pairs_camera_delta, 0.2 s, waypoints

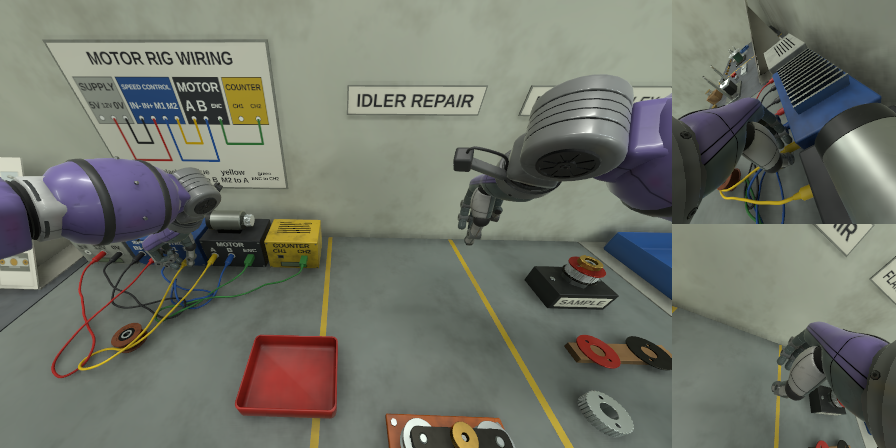R 239 12 408, 0 81 59, 33 -56 76, 26, tips 15 26 124, 23 67 125, 6 67 125, -10 40 66. L -366 91 545, 0 80 60, 100 -2 3, 14, tips 15 -32 124, 23 -62 125, 7 -62 125, -10 -40 64. Base. Camera 444, 0 -80 -59

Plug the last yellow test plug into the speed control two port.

R: grip=-1 thumb thumb_x=+0 thumb_y=+0 thumb_z=+0 index index_x=+0 index_y=+0 index_z=+0 middle middle_x=+0 middle_y=+1 middle_z=+0 ring ring_x=+0 ring_y=+0 ring_z=+0 | L: position x=+0 y=+1 z=+0 rotation rx=-0.1 ry=+0.0 rz=+0.0 grip=+2 thumb thumb_x=+0 thumb_y=+1 thumb_z=+0 index index_x=+0 index_y=-1 index_z=+0 middle middle_x=+0 middle_y=-1 middle_z=+0 ring ring_x=+0 ring_y=-1 ring_z=+3 | base forward=+0 left=+0 turn_left=+0.0
